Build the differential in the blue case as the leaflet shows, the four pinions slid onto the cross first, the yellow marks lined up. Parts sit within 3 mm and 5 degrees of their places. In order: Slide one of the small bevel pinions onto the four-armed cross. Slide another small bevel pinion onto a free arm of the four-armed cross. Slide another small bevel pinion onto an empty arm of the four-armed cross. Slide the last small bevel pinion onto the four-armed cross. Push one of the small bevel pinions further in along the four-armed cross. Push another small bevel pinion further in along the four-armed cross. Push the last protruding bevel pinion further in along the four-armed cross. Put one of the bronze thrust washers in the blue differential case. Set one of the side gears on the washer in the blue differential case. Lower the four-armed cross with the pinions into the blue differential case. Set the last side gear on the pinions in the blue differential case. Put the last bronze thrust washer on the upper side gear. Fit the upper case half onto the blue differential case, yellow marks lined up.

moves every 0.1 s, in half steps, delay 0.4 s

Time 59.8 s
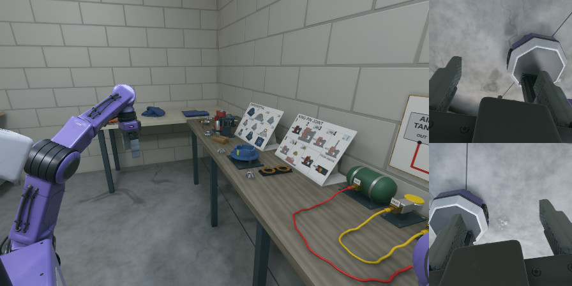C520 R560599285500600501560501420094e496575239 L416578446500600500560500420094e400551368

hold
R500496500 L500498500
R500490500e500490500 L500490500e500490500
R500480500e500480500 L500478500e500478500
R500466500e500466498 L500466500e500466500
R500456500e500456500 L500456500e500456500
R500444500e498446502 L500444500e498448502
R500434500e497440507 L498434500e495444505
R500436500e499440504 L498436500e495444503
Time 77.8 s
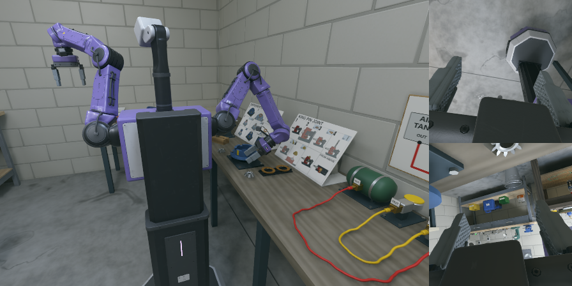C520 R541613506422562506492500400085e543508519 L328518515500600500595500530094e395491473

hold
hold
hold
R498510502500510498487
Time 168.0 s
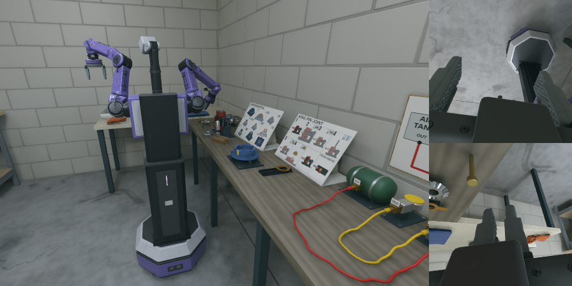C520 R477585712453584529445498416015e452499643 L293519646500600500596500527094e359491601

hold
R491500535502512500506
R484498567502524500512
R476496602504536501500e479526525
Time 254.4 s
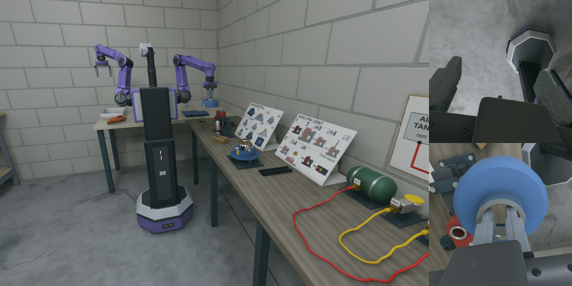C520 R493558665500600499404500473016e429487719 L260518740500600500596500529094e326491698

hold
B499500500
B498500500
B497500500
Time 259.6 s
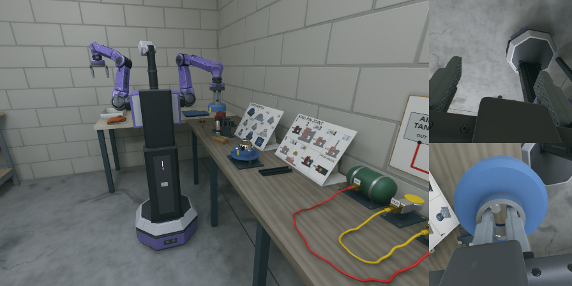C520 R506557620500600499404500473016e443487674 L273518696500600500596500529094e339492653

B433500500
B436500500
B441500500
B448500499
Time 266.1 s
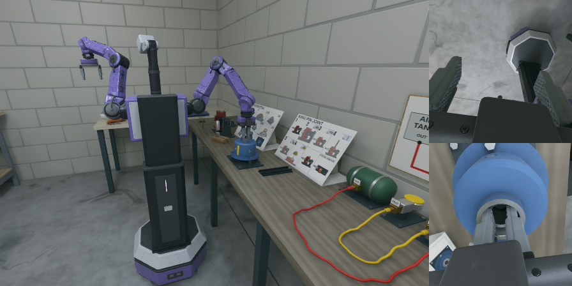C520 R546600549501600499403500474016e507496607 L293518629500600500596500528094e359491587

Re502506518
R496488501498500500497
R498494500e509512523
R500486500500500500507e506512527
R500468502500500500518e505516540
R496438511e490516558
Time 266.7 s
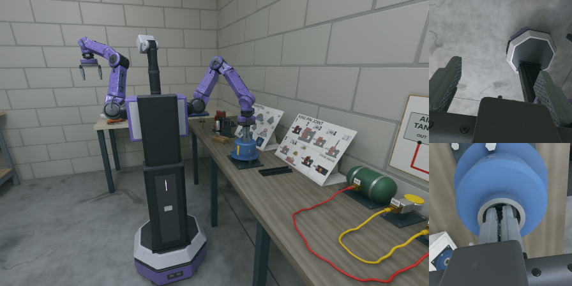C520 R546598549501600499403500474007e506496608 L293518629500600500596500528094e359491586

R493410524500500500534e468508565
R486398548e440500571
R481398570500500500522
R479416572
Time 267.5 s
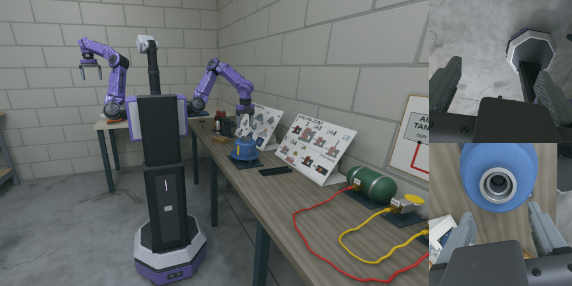C520 R544581556501600497403500474070e500499623 L293518629500600500596500528094e359492586

hold
hold
hold
hold
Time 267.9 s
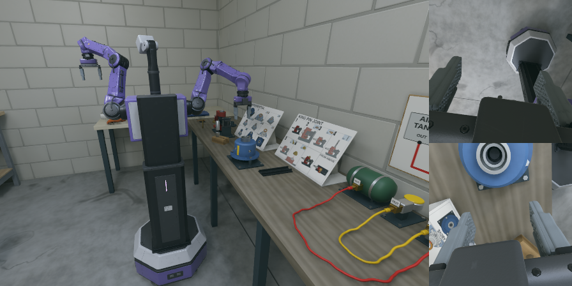C520 R541573564501600497403500474070e490499629 L293518629500600500596500528094e359492586

hold
hold
hold
hold
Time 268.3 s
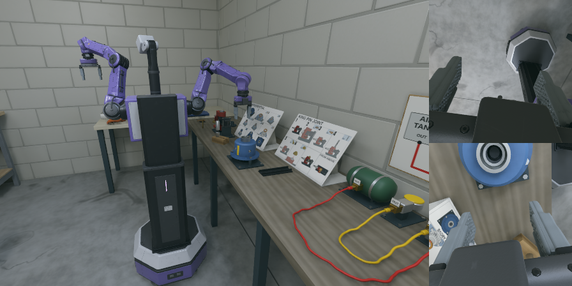C520 R542572564501600498403500474070e490498629 L293518629500600500596500528094e359492586

hold
hold
hold
hold
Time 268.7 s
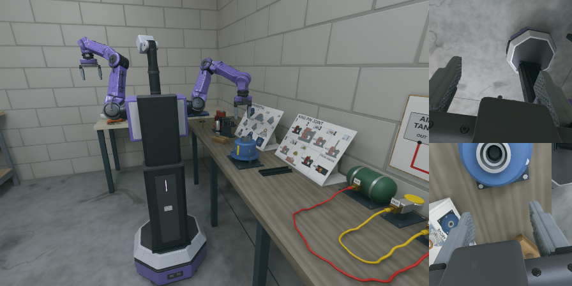C520 R542572564501600498403500474070e490498629 L293518629500600500596500528094e359492586

hold
hold
hold
hold
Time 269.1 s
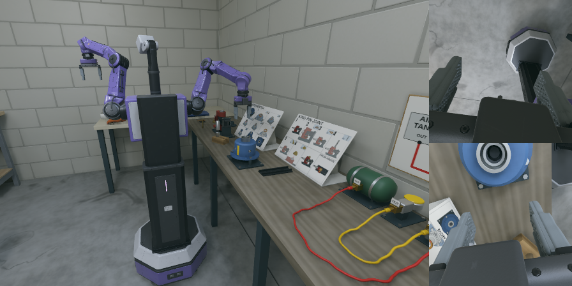C520 R542572564501600498403500474070e490498629 L293518629500600500596500528094e359492586

done
